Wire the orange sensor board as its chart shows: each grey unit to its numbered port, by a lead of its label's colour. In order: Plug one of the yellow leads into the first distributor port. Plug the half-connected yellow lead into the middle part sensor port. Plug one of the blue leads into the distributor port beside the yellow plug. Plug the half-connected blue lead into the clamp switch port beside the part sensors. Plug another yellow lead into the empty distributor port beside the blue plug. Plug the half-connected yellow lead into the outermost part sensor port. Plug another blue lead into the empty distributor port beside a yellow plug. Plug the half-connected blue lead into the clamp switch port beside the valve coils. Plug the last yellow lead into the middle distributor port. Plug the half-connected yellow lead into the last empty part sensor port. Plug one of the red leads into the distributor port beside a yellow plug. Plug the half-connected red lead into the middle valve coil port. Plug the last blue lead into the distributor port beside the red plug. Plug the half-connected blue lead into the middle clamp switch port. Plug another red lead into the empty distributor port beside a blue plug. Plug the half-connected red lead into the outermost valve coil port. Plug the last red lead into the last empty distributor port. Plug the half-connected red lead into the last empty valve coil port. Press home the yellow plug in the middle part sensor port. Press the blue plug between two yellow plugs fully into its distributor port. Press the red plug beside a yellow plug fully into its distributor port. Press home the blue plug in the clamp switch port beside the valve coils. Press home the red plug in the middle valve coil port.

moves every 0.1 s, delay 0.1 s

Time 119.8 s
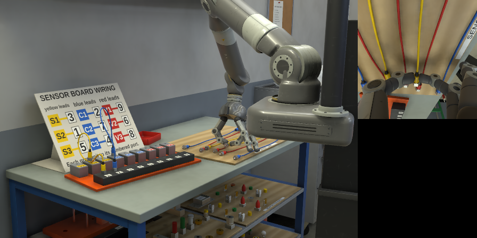C511 R553614698488597477584497446007t500483657i530606671m500512659r470604673e535475653

R500487500t500504498i500493504m500494497r500496502
R500493500i500496502r500495502
hold
Ri500498500
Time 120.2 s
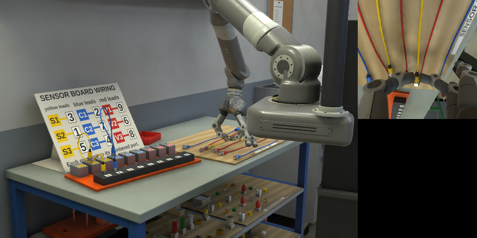C511 R553609698488597477584497446007t500482658i530599675m500513660r470596676e536471650

R500500500
Ri500497501
hold
hold
R498495495500498501500
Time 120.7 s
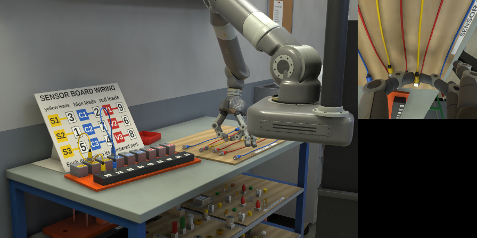C511 R553609698488597477584497446007t500482658i530595676m500513660r470595676e536471650

R497488489499494501500
R494478480499490501500
R492470472498486501500
R490463466497483501500t500505498m500492496
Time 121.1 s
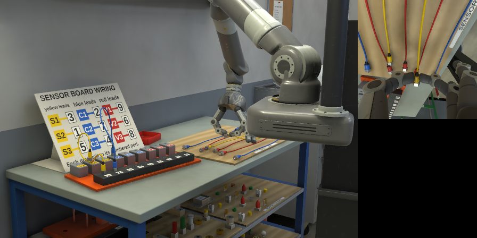C511 R551602692489596475589498455007t500482658i530595676m500513660r470595676e536466646

R489459462496481501500t500506497m500490495
R488458460496481501500t500507496m500489494
R488457460496480501500t500508496m500487493
R488457460495480500500t500509495m500486492
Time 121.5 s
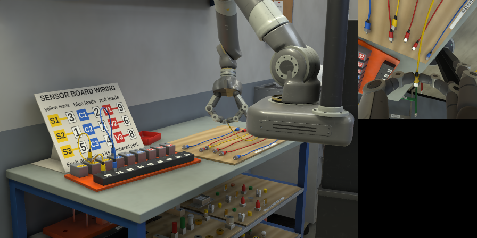C511 R546585675495595469598499482007t500482658i530595676m500512660r470594676e541451629

R489457460495480500500
R488458460495480500500
R488457460495480500500
R488456461495479499500
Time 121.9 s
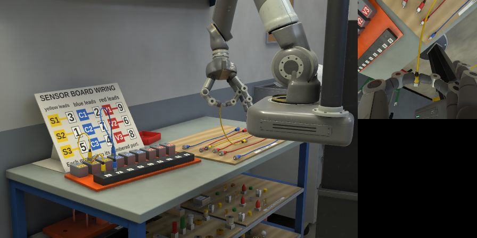C511 R541566657505593464599500512006t500483658i530595676m500512659r470594676e552438611

R489456462495478499500
R490456469496473498500
R491454478496468498500
R493458495497464499500
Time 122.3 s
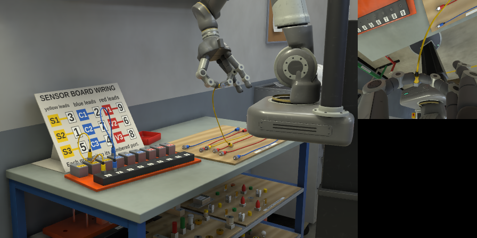C511 R537546643520592465588499548006t500483658i530595676m500512659r470594676e570431599

R497463513498460499500
R502471530499459499500
R505479543500459500500
R507485550500461501500
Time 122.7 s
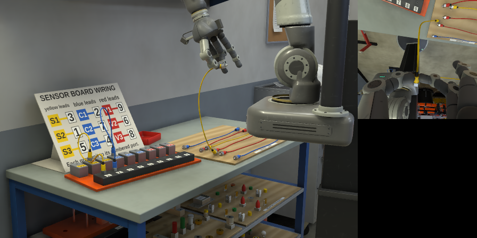C511 R537531651536591481546500589006t500483658i530595676m500512659r470594676e574430596

R508487553500463501500
R508488554501463502500
R508489554501463502500
R509488554500463502500
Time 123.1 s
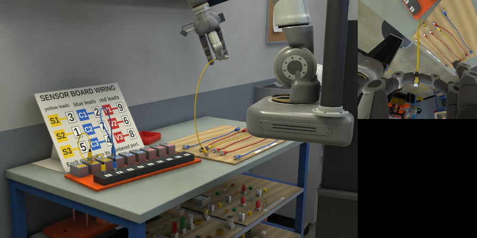C511 R540526674538593503490501600006t500483658i530595676m500512659r470594676e572430598

R509488554500463502500
R506489550500462504500
R503491543499462505500
R498493531497462505500
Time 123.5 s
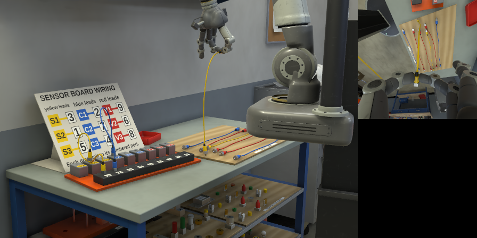C511 R543521696526594519439501579006t500483658i530595676m500512659r470594676e572430600

R491496518494463506500
R486499506492464506500
R481502493490465505500
R477503484488466504500
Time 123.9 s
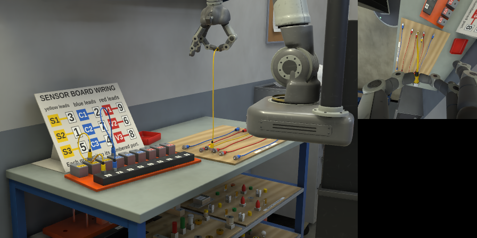C511 R539521702508598518406501534006t500483658i530595676m500512659r470594676e573430602

R475505479486469503500
R475506476486471501500
R475507475488472499500
R476508473489472498500
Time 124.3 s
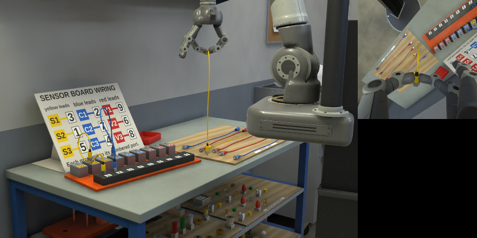C511 R528523692501600500401501487006t500483658i530595676m500512659r470594676e570431605

R478509473491471498500
R481510475494471498500
R483512475497470498500
R484514475499469500500
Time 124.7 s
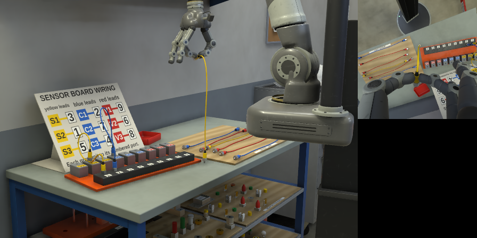C511 R519527681506599491417500445006t500483658i530595676m500512659r470594676e565433606

R486515475501469502500
R489516476502468504500
R490516476503468505500
R490516476503468506500
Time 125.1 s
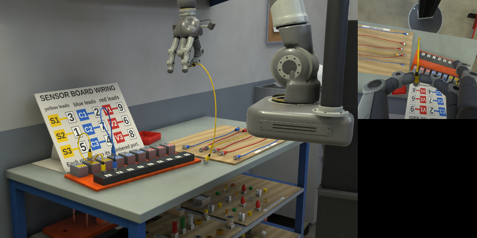C511 R513534670507600496453500412006t500483658i530595676m500512659r470594676e568431603

R489517476502469507500
R488519476501470506500
R485524474500474504500
R481530471500480503500
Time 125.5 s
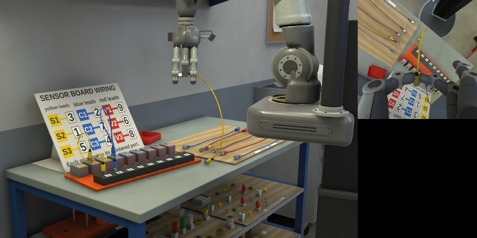C511 R507542659499600500498500400006t500483658i530595676m500512659r470594676e573430598

R477537470500487500500
R475540470500492498500
R474543472500492497500
R476545476501489497500
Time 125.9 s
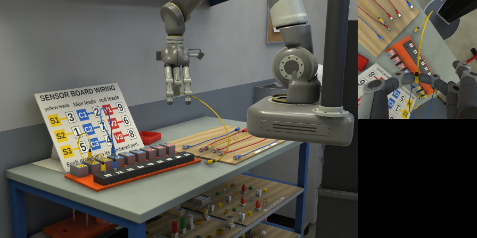C511 R497559646500600500517500402006t500483658i530595676m500512659r470594676e565432600

R479547483502483496500e456516505
R482549490502477495500
R485549499504470493500
R486546503507468490500
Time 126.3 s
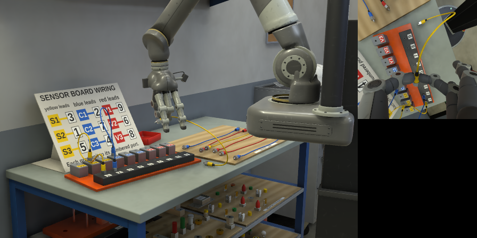C511 R488580640508600504546500411006t500483658i530595676m500512659r470594676e545439603

R484537498512475486500e452530492
R480529490517483482500e451535483
R477519485521492480500e450540473
R476511484522499480500
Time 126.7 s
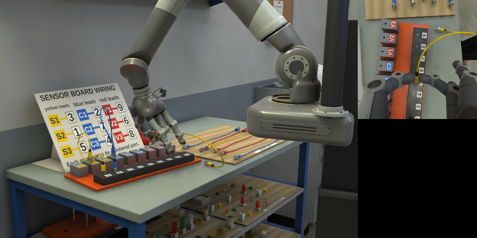C511 R481595638527592527573499432006t500483658i530595676m500512659r470594676e524452601

R477506483523502481500
R478506482522503481500e458559464
R479506482521503482500e463563475
R480507484518503484500e469563482
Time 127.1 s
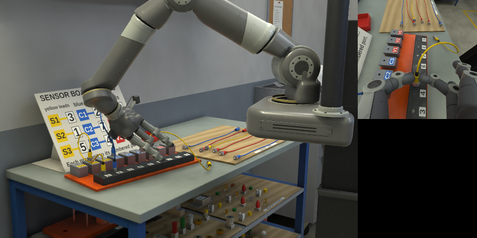C511 R472598631552569551571499430006t500483658i530595676m500512659r470594676e504474586

R480508483513502488500e477556486
R482509483509501493500e485545487
R487507487
R492504493i500499500
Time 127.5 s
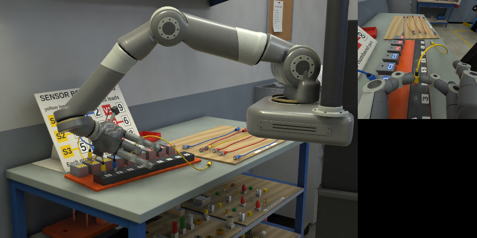C511 R464602623562551560570499428006t500483658i530595676m500512659r470594676e494498580

R495502497501500500500t500506497m500491495r500499500
R497502498t500504498m500494497
hold
Rr500501500
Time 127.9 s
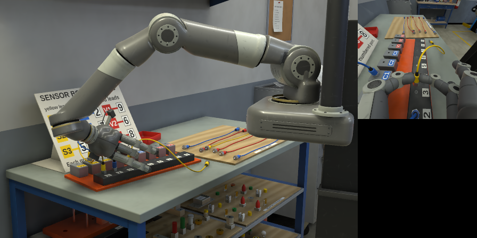C511 R462603622562550560570500428007t500482658i530594676m500513660r470593676e493502578

R500499500
hold
hold
R500500500
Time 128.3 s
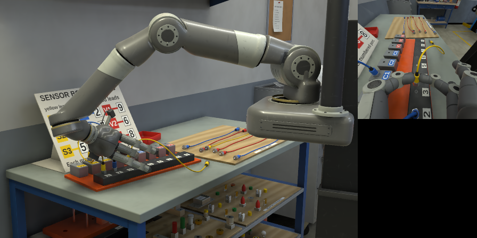C511 R462603622562550560570500428007t500482658i530594676m500513660r470595676e493502578

R499502499
R496506496
R495508494
R497507496
R499505499
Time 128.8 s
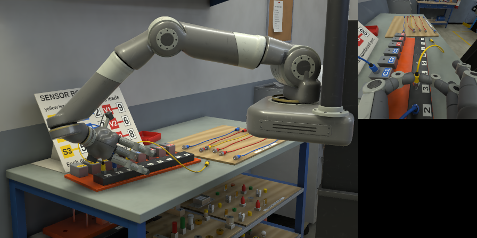C511 R461605620562550560570500428007t500482658i530594676m500513660r470595676e492505577

R500505500
R499504499
R497502497t500505498m500493497
R496502496t500506497i500501500m500491496
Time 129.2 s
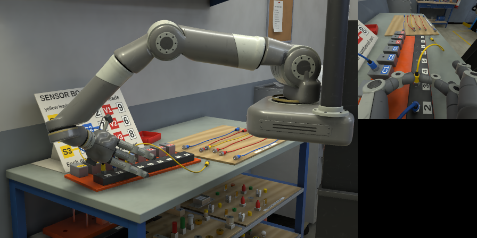C511 R460607620562550560570500428007t500482658i530594676m500513660r470595676e492507577

R496502496t500507497m500489495
R496503496t500508496m500488494
R496504497t500509496m500486493
R497504498t500509495m500484491
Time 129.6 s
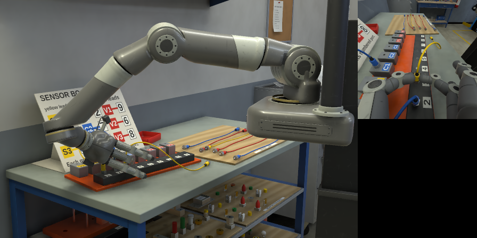C511 R459607618562550560570500428007t500483658i530595676m500513660r470595676e492509576

hold
Rt500509495
R500502500
hold
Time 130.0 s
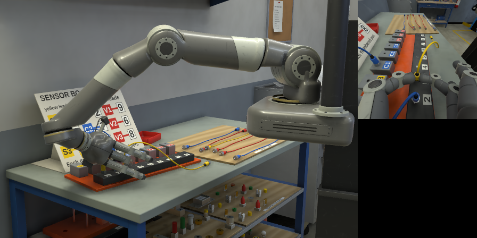C511 R458607617562550560570500428007t500483658i530595676m500513660r470595676e492511576

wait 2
R500503501
R501505501
R501507501
R501508502
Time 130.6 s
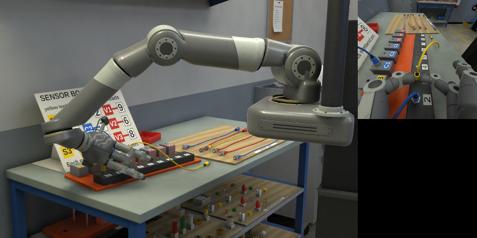C511 R458608617562550560570500428007t500483658i530595676m500513660r470595676e492511576

R502510502
R502511502
R502510502
hold
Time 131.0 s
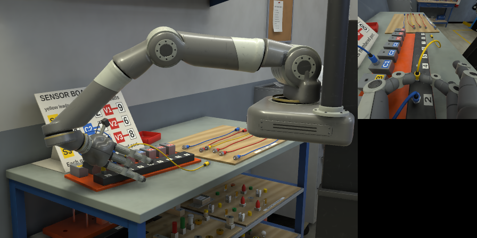C511 R458609618562550560570501428007t500484657i530595676m500514660r470595676e491512576

hold
hold
R501507501
R500504500
R500501500
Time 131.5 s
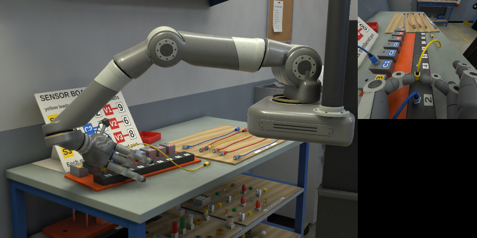C511 R458609618562551560570501428007t500484657i530595676m500514660r470595676e491512576

R500499501
R500499501
hold
R500499501
hold
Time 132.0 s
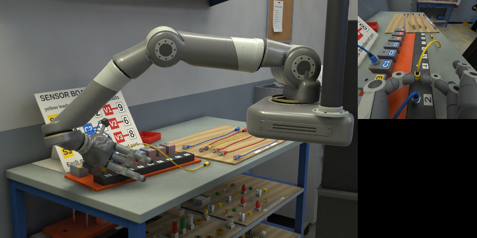C511 R458609618562550560570500428006t500484658i530595676m500514660r470595676e491512576

hold
Rt500504497i500507496m500491494r500508496
Rt500493501i500517491m500504498r500517491
Rt500487501i500523487m500513499r500527483
Rt500485502i500519487m500515500r500522484
Rt500490501i500514489r500512490
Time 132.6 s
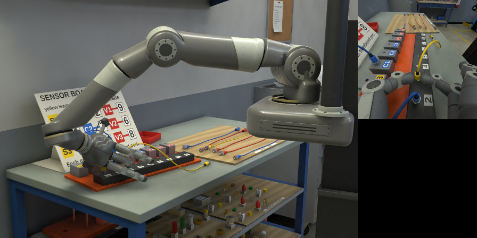C511 R458609618562550560570500428015t500479658i530611668m500518659r470612667e491512576

Rt500496500m500505501r500504496
Rt500499499m500501500r500503497
Rr500503497
hold
R500498500r500503497
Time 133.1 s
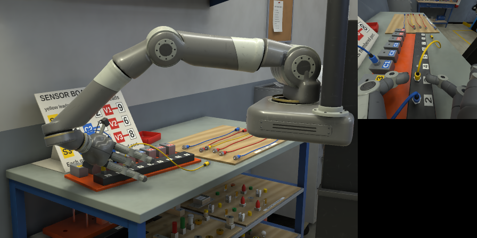C511 R458609618562550560570500428035t500470658i530624657m500528660r470619662e491512576

R500490499r500503497
R499481498r500503497
R500472494
R504467490499500501500r500505496
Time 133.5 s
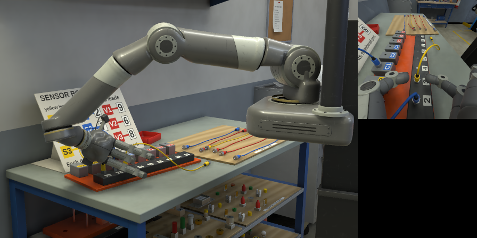C511 R458605618562550560570500428035t500470658i530624657m500528660r470616664e492508575

R512464485496500504500r500506495e515451494
R518463482493501507500r500505496e522439498
R514466486488501511500r500505496
R507471493485500515500r500505496
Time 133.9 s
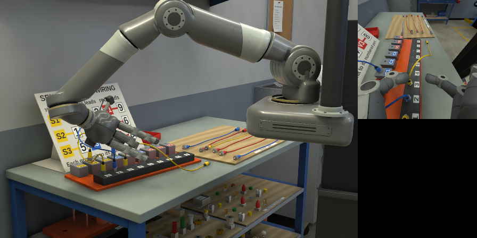C511 R462590611558557557570501428035t500470658i530624657m500528660r470619662e499488574

R504473498483501517500r500505496
R504472498482502518500
R505471499482505519500
R507470500481506520500
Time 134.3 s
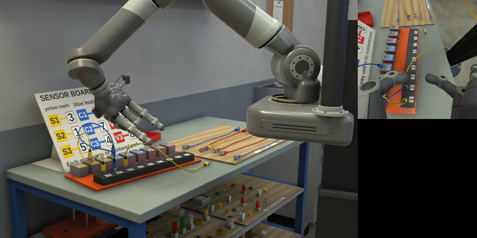C511 R464578609541582540569501428035t500470658i530625657m500528660r470623658e514461584

R512469501482511520500r500502498
R522466503484522519500
R530468507488533517500
R533476515492541513500
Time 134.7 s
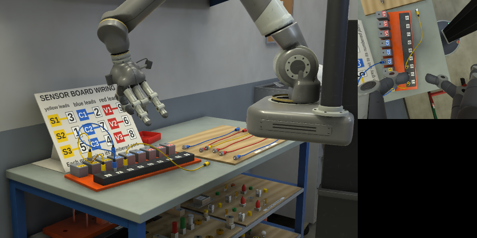C511 R469565608518597513554501416035t500470658i530625657m500528660r470623659e538441595

R533486522495544508500r500503497
R532493527497545505500
R532497529499545503500
R532499531499546503500
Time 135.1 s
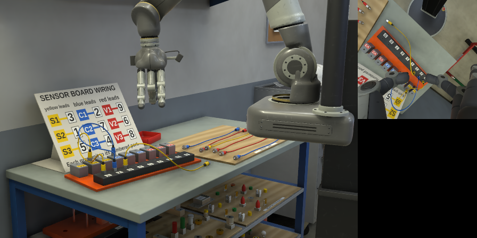C511 R483557617505600498492498400035t500470658i530625657m500528660r470623659e559433596

R531500531500545503500
R530501532501545502500
R530502531501544501500
R530504530502544502500
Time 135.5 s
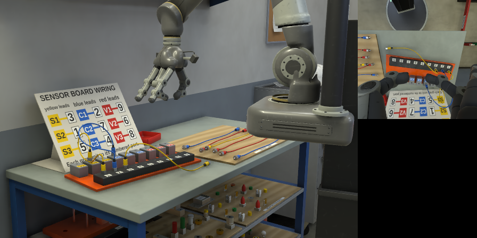C511 R497557630498600496429496430035t500470658i530625657m500528660r470622659e569430596

R529508529503545502500
R527515527503545501500
R525522524504544500500
R523530520505543500500e486503503
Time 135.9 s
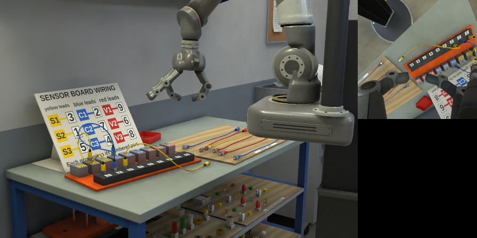C511 R510561643494600502401494491035t500470658i530625657m500528660r470622659e574429596

R520536516506542499500e473506503
R518544513506543498500e458510505
R516549511506541498500e446515506
R515551508506539497500e438522506
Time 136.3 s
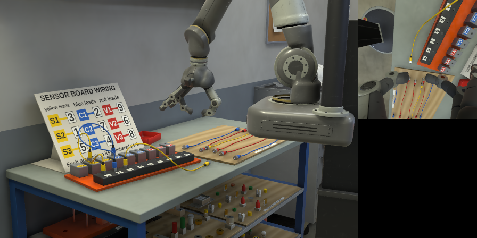C511 R519577651500599511416494554035t500470658i530625657m500528660r470622659e563432598

R514549507505536496500e437528506
R511544506504531496500
R509535505503525497500
R506522503502516498500
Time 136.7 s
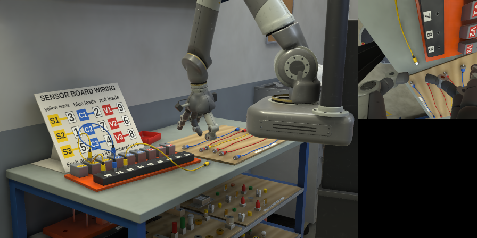C511 R526598655513598514457493590035t500470658i530625657m500528660r470622659e537443602

R504512501501508499500
R502507500501504500500
R501504500500502500500
R501502500500501500500
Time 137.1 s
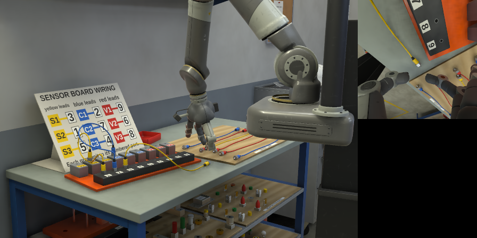C511 R528605655518598513473492596035t500470658i530625657m500528660r470622659e529449603

hold
hold
R500507500499500498500
R499515501499500496500
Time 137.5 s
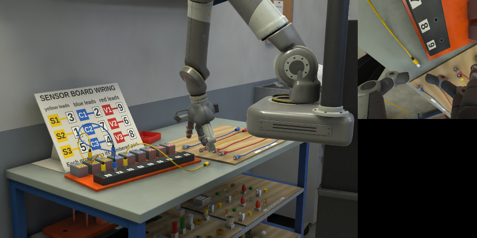C511 R528605655518597513474492596035t500470658i530625657m500528660r470622659e528450604

R499521501499500494500
R499524501498500494500
R499523501499500496500
R500519501499500498500
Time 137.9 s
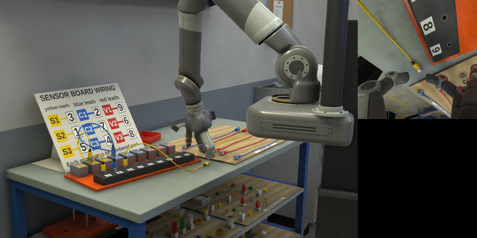C511 R528614656526596511474496596035t500470658i530625657m500528660r470622659e519458606

R500515500
R500513499
R500510500
R500507500m500500501
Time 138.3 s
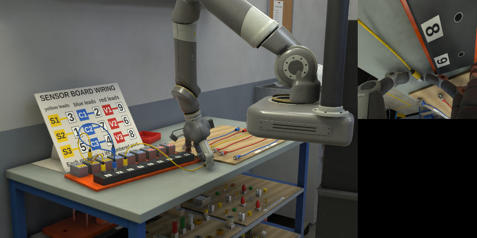C511 R528621656528596510474497597034t500470658i530625657m500527659r470622659e514465609

Rm500502503
hold
Rm500502504
Rm500503505
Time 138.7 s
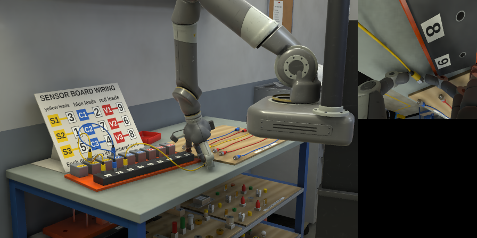C511 R528622656527596512474495596033t500470658i530625657m500526657r470622659e514465609

R500505500498499499500t500504500m500499504r500502498
Rt500505500m500498502
Rt500505500m500497502
Rt500504500m500497502r500503497
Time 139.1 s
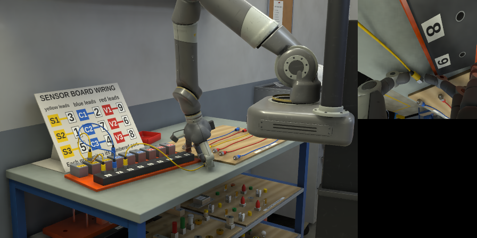C511 R528622656526596512474495596031t500471658i530625657m500526659r470622660e514465608

Rt500503500m500497502
R500505499t500503500m500497502
Rt500503500
Rt500503500m500497502
